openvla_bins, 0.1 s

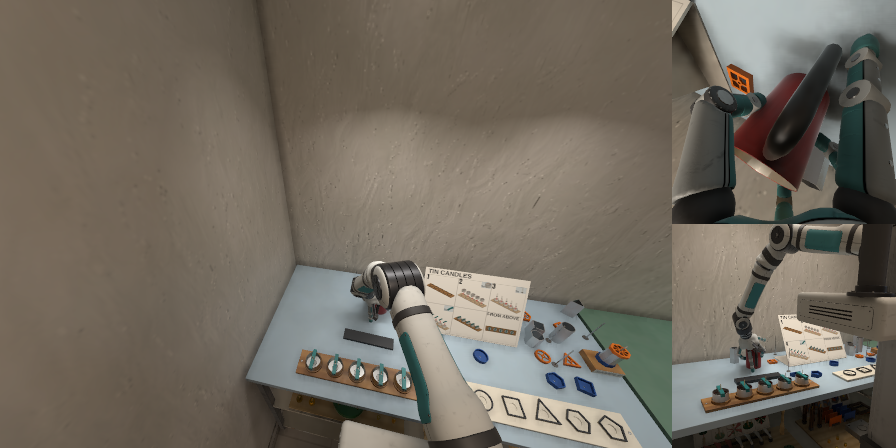R 216 368 1093, 47 45 75, -58 -49 66, 77, tips 0 -46 146, 102 -33 138, 27 38 146, -28 39 146, -102 -33 138. Base. Camera 1854, 0 -81 -59

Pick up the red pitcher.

128 125 126 128 128 128 101 128 128 128 128 128 128 128 128 128 128 128 128 130 128 129 128 128 128
